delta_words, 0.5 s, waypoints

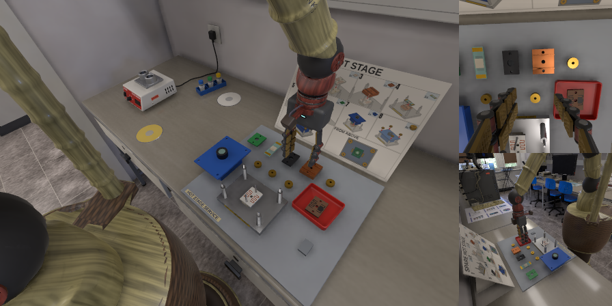R 149 483 428, -1 100 -1, 72 0 -70, 60. Base. Camera 615, -8 73 68, 99 10 0

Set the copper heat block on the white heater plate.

R right 52 down 54 away 26 tipright 1 B500500500
